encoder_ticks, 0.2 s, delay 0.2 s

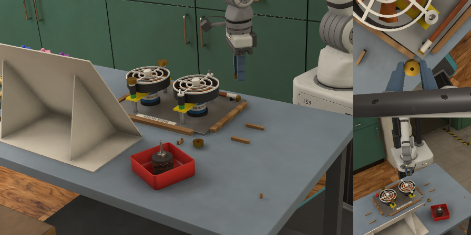R joints 16 4 130 0 46 -162, 404 -100 99, 1 0 -100, -57 -82 -1, 25. Torso joints 433. Base. Camera 1481 894 699, -58 -68 -44, -74 67 -7
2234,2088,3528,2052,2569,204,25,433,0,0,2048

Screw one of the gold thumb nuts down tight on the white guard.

2303,2117,3419,2047,2651,148,0,433,0,0,2048
